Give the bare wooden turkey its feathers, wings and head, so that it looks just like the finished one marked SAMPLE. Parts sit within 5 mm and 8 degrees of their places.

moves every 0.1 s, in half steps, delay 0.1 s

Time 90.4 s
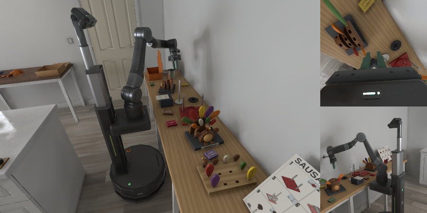C532 R533627603515598484581479445019e465537545

R509476372498530482500
R509478372498530482500
R510478370500530483500
R508480369500530483500
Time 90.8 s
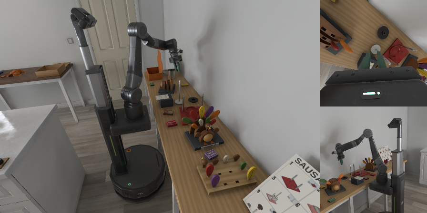C532 R535622575524595479563469429019e458530528

R506482369498530482500
R506486369498530482500
R506488370500530483500
R506488370500530481500
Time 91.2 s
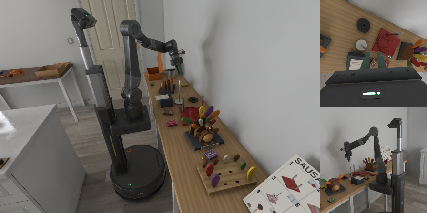C532 R537619546530591473541462417019e449526513

R504490368498532480500
R504494368498532482500
R504496370498530482500
R504498370498530480500
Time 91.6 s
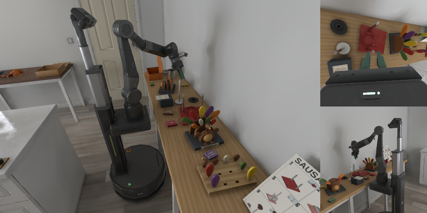C532 R538618517535587466515459410019e440526505

R504502368498532480500
R506506369498532482500
R506508370498532482500
R506512370498532480500
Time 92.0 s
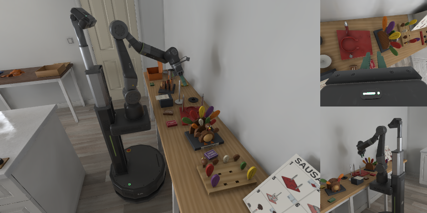C532 R538619489538582457488458410019e437526504

R508516369498534480500
R508518369498534480500
R507522371497532480500
R509524372497532480500
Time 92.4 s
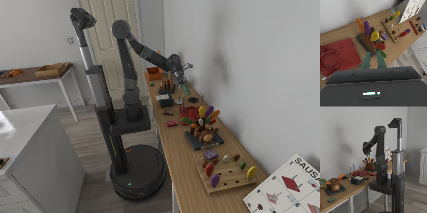C532 R539623460537577448460462416019e446526504

R511528372498534480500
R511530372498534480500
R511532372498534480500
R509532372498534480500
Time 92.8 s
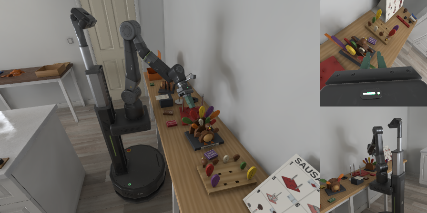C532 R541629432534571438435470430019e462528496

R509534374498534480500
R511538374498534480500
R512540377498534480500
R513546379498534480500
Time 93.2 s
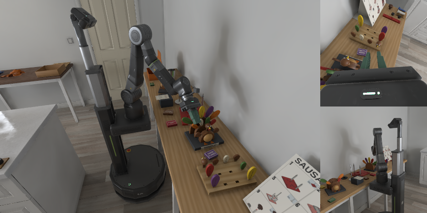C532 R543637405526567431416480449019e476535479

R514552382499534478500
R515558391498534480500
R515558404498530482500
R514552424497524484500
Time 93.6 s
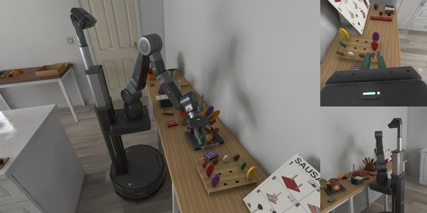C532 R546649380517564425404493472019e489547462

R511540446498516489500
R507524469498510493500
R503508486
hold
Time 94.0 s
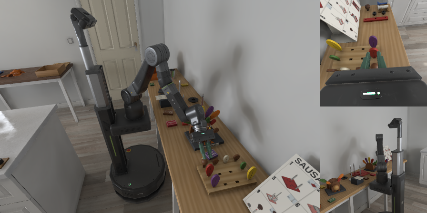C532 R547657370513562423401500483019e493554455

hold
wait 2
R499500502
R501500504
hold
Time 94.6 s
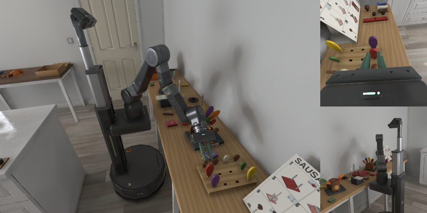C532 R548657370514562423401500483019e493554455

hold
hold
R497498501500500500529
hold
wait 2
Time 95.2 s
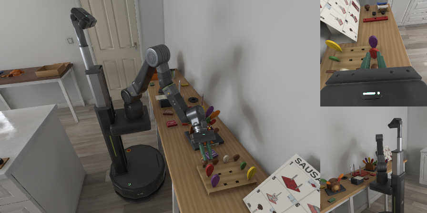C532 R548657370513562423401500483027e493554455

hold
hold
R499506497
R500520487
